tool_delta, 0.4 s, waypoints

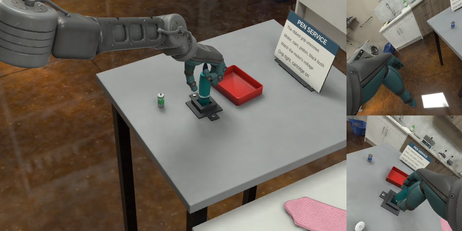R 68 837 1080, 3 100 2, 87 -4 49, 37, tips 15 21 124, 24 73 126, 7 73 126, -10 40 66. L -331 779 1404, 0 100 0, -71 0 -70, 96, tips 15 12 123, 21 -106 124, 4 -106 125, -13 -107 122. Camera 916, 0 66 75, 100 1 0

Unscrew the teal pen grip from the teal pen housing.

R502501500500498568499t500500500i500500500m500501500r500500500 L500500499500500500500
